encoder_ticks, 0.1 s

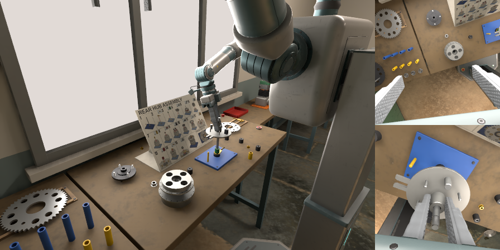R joints 92 3 -109 105 -75 76 -108, 393 54 171, -29 -13 -95, 42 -91 -1, 27. L joints 15 134 7 103 138 -100 14, 353 491 649, 0 0 -100, 0 -100 0, 128. Torso joints 864. Base. Camera -228 752 579, 71 -58 -40, -63 -78 1
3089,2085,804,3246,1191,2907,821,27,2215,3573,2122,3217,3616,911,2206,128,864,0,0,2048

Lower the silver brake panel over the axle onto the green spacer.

3043,2076,769,3217,1145,2882,811,1,2216,3573,2121,3219,3616,912,2207,128,864,0,0,2048
